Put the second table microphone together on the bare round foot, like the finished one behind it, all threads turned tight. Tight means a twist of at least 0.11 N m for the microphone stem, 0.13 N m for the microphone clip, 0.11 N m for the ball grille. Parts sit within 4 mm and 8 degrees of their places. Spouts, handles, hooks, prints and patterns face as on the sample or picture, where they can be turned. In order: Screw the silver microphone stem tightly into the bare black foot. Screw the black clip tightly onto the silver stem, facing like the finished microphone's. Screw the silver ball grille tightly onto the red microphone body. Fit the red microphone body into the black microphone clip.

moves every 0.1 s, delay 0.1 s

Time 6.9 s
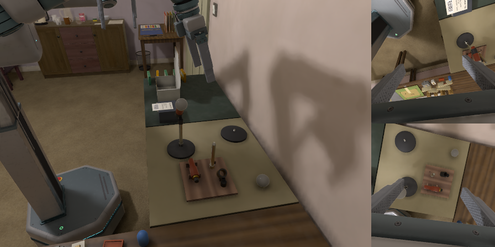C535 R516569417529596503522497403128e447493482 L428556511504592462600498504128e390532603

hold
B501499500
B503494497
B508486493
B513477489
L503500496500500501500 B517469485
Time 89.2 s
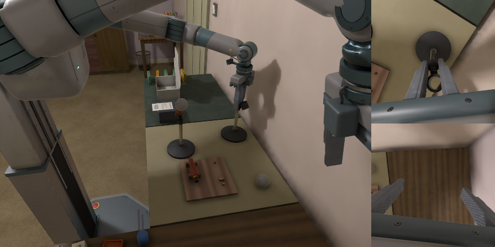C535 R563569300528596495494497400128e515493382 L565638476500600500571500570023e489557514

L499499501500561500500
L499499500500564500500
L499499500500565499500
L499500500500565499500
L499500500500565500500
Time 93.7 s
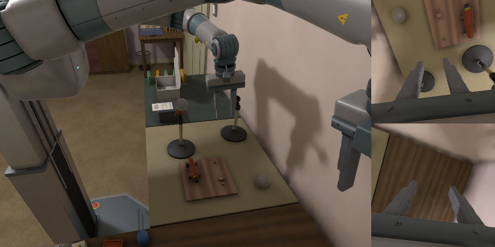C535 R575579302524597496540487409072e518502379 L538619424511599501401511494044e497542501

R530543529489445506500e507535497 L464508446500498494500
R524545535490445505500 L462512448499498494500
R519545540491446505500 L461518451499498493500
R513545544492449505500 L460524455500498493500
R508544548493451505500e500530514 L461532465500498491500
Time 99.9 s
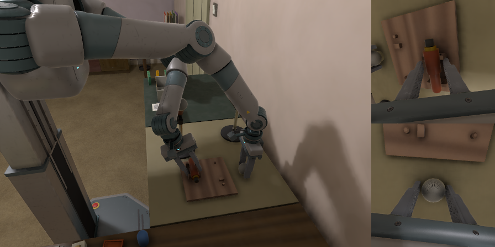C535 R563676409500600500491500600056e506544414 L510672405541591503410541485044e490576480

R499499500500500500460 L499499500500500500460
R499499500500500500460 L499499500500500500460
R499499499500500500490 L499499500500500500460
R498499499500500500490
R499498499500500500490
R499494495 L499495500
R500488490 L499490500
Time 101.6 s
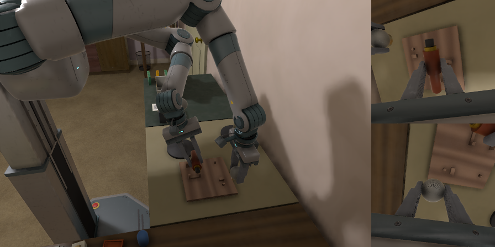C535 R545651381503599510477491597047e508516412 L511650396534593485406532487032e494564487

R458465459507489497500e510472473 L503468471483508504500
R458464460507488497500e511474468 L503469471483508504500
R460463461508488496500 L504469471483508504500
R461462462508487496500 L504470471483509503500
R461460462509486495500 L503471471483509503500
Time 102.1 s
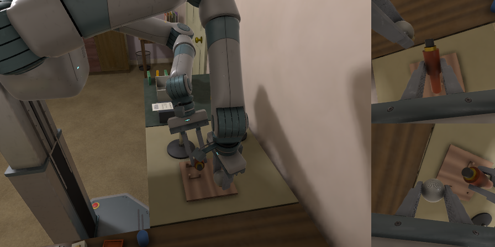C535 R528636364506598521461483590047e512503401 L513637383524588459403523492032e494560494

R463457463509485494500e510482458 L503471472483508502500e499499508
R465455465510484492500e509488460 L503471472482507502500e499499506
R469451467512482490500e509495463 L503472472482507502500
R476445473514479487500e506487453 L503474474483507502500
R485442481516476484500 L503476477485506501500
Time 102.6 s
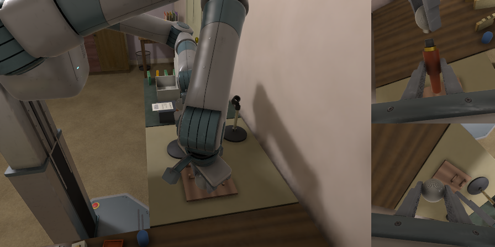C535 R512618348510593537440476576047e516496383 L515625370514575435402517499032e494560497

R500447497517475481500 L503478480486505500500
R512458511516476481500 L502482483488504500500
R514478519511483486500 L501486488491503500500
R510495518 L500489492493502500500
R504503513 L499493496
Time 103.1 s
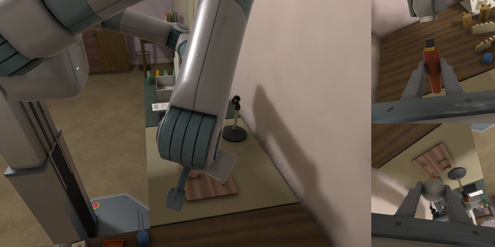C535 R512598346515579560413481546047e515485365 L517617361507561421401516503032e494561496

R500503506
R499501502500500499500
R498500500
R498499500
hold
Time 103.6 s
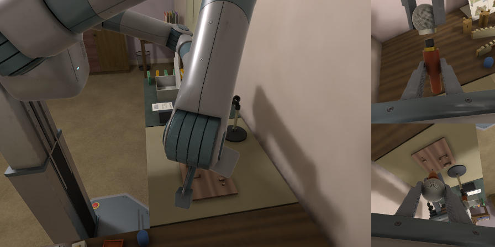C535 R514599349515577562411483543047e515486365 L517616360507559419401516504032e493562496

hold
hold
R499499502 L498498502
hold
L498499502
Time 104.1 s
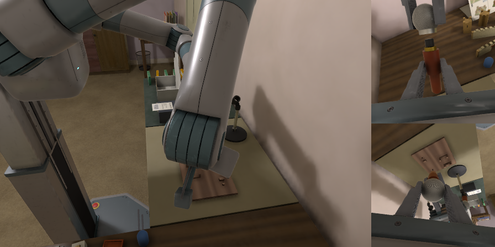C535 R514599349515577562411483543047e515486365 L517616360507559419401516504032e493562496

hold
hold
R498499502500502501500 L498498501
R499500503501504503500
R499502505501507505500
R499505507502510508500
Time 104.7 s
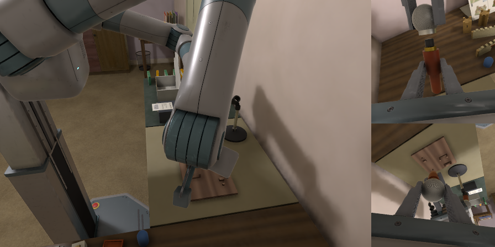C535 R514600350515577562413481546047e515486366 L517616360507559419401516504032e493562496

R499506508502512510500
R500507508502513511500
R500505507502512509500
R500504506501509506500
R499502504
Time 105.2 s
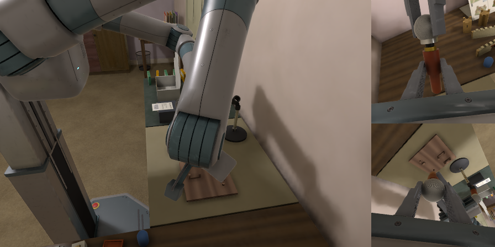C535 R514603353515577562426468559047e516489368 L517616360507559419401516504032e493562496

R499502503500499499500
R499502502499494495500
R499502503498490492500
R499502503497488490500
R499501503497487490500
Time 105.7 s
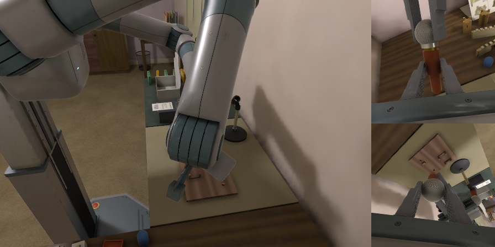C535 R515604354516577561421472555047e516490369 L517616360507559419401516504032e493562496

R499501503498489492500
R499500502499493494500
hold
R498499501500498498500 L498498500499501500500
hold
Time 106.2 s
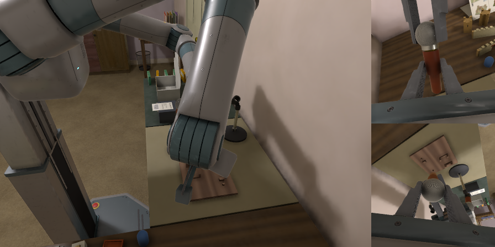C535 R515605354516577561413481546047e516491370 L517616360507559419402517503032e493562496

hold
hold
hold
R498499502503515513500
R498499502506532526500
R499499501509545536500
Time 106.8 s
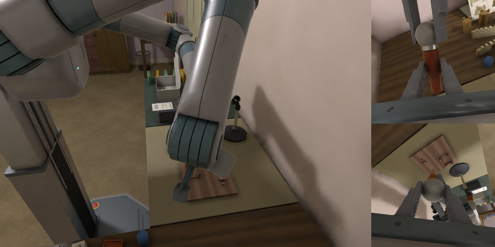C535 R515605354516578561420474554047e516491370 L517616360506559419401516504032e493562497

R499499501510549539500
R499499501510550539500
R499499502510550540500e500498497
R499500502510550540500
R499500502510550540500
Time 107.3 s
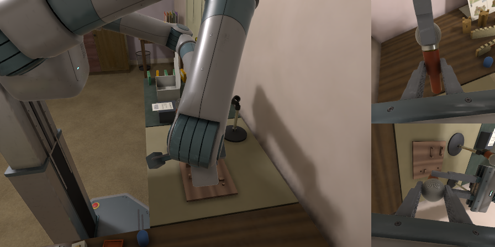C535 R515605354516578561500438579047e516490369 L517616360506558419401516504032e493562496

R498500501510550539500 L497498500500500500500
R498500501510550539500
R498499501510550539500
R499499502510550540500
R499499502509550540500
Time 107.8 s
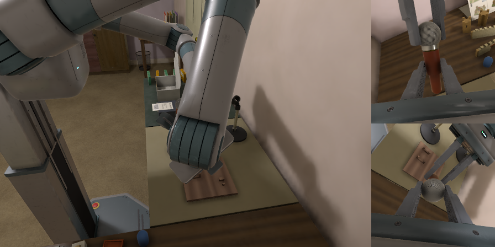C535 R515605354516577562582455536047e516490368 L517616360506559419401516504032e493562496

R499499502509550540500
R499500502509550539500
R498500501510550539500
R498500501510551539500
R498499501510551540500
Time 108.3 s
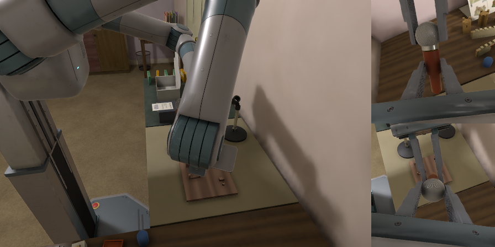C535 R515605354516577562592511462047e516489368 L517616360506559419401516504032e493562496

R499499502510550540500e499497498
R499499502509550540500
R499499502509550540500
R499499502510550540500
R499499502510550539500
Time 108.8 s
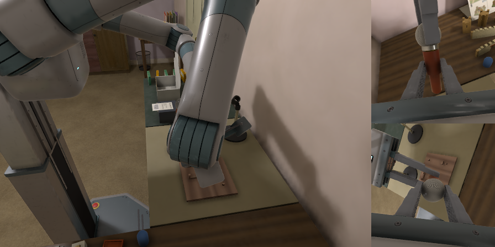C535 R515605354516577561521558421047e516488367 L517616360506559419401516504032e493562496

R499499502510550539500
R499499502509550540500e503513515
R499499502510550540500
R499499502510550540500 L498498501
R499499502509550540500
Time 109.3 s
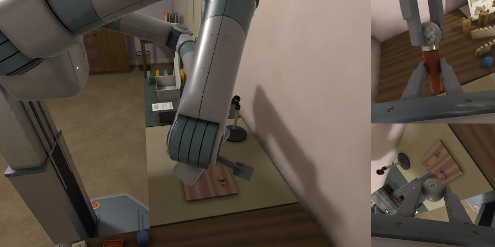C535 R515605354516577561432554450047e516490369 L517616360506559419401516504032e493562496

R499499501509550540500
R498499501509547537500
R499499502507533526500
R499499502
R499499502501506505500
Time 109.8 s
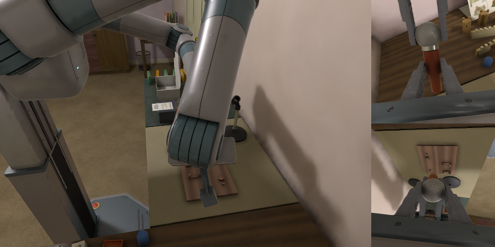C535 R515605354516577561401511511047e516490369 L517616360506559419401516504032e493562496

hold
hold
hold
R498499501500500499510
hold
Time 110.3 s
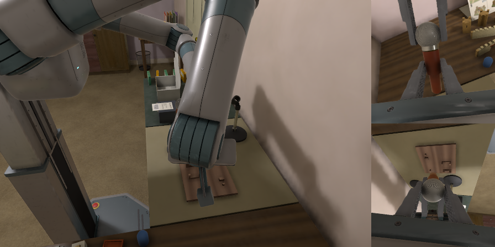C535 R515605355515578561401508514047e516490370 L517616360506559419401516504032e493562496

hold
hold
R499499501498491493500
R499499501495475480500
R499499501492460469500
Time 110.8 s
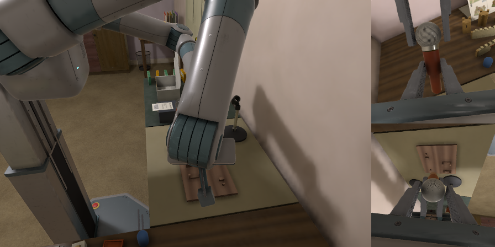C535 R515605355516578561401513509057e516490370 L517616360506559419401516504032e493562496

R499499501491453463500
R498499501491450461500
R498499500491450460500
R498499500490450460500
R499499500490450460500
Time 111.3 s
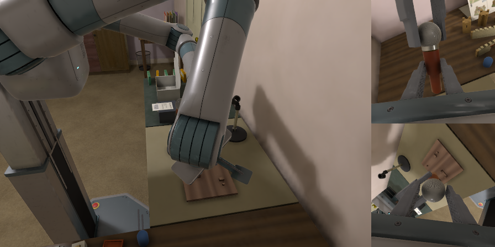C535 R515605355515577562441557443057e517492370 L517616360506559419401516504032e493562496

R499498501490450460500
R498498501491450460500
R498499501491450460500
R498499501490450460500
R499499501490450460500
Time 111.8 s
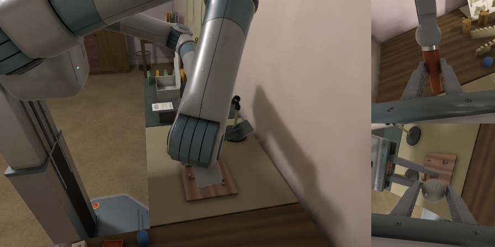C535 R515605355516577561532555423057e517493372 L517616360506559419401516504032e493562496

R499499501490450460500e500501501
R498499501491450460500
R498499501491450460500
R498499500490450460500
R499499501490450460500
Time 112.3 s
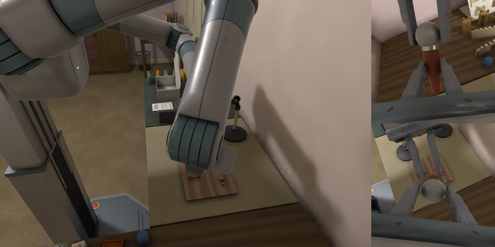C535 R515605355516577562595505470057e517493372 L517616360506559419401516504032e493562496

R499498501490450460500
R498498501490450460500
R498499501490450460500
R498499500490450460500
R499499500490450461500
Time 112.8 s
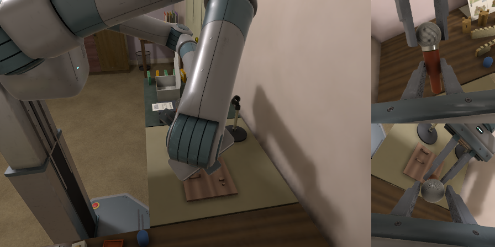C535 R515605355516577561575450543057e517495374 L517616360506559419401516504032e493562496

R499499501490450461500e500502503
R498499502490450460500
R498499501490450460500
R498499501490450460500
R499499501490450460500
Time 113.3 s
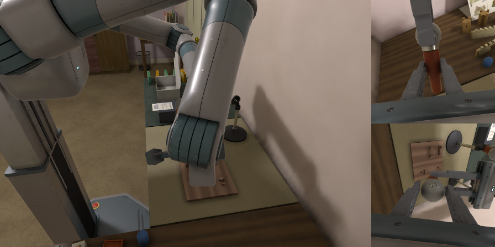C535 R515605355516577561489440579057e518496374 L517616360506559419401516504032e493562496

R499499501490450460500
R499498500490450460500
R498498500492459467500
R498499501495475480500
R498499501
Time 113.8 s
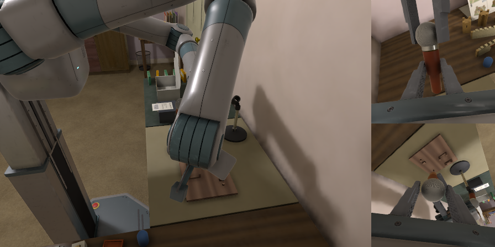C535 R515605354516577561416477550057e518498376 L517616360506559419401516504032e493562496

hold
R499499501500499500487
R499499501500500500500
hold
hold
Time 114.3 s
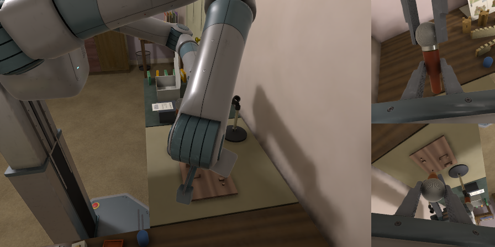C535 R515605355515577561413481546048e518498377 L517616360506559419401516504032e493562496

R498499501502509507500
R498499501505525520495
R498499501507539531500e499496497
R498499500509547537500
R499499501509549539500
R499499501510550540500
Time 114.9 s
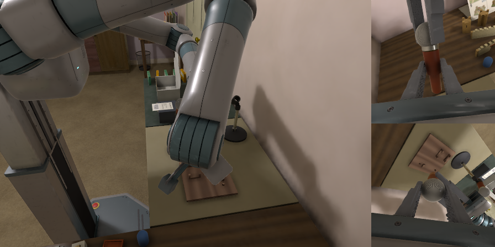C535 R515605355516577561446455571048e518497375 L517616360506559419401516505032e493562496

R499499501510550540500
R498499501510550540500
R498499501510550540500
R498499501510550540500
R498499501510550540500
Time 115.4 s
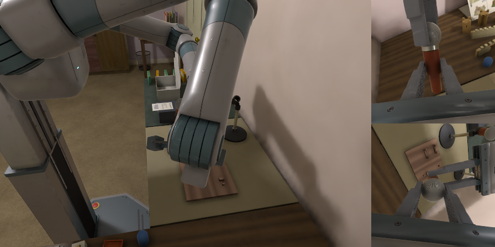C535 R515605354516577561538438568048e518496374 L517616360506559419401516504032e493562496

R498498501510550540500
R498498501510550540500
R498499501510550539500
R498499501510549539500
R499499501510549540500
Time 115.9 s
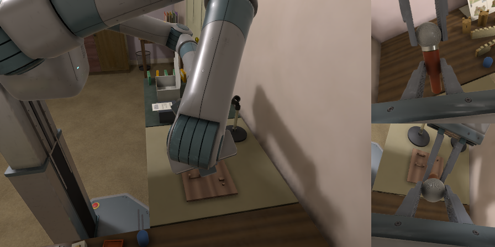C535 R515605354516577561597476506048e517495373 L517616360506559419401516504032e493562496

R499498501510550540500e499495497
R499498501510550540500
R498498501509550540500
R498499502510550539500
R499499502510550539500
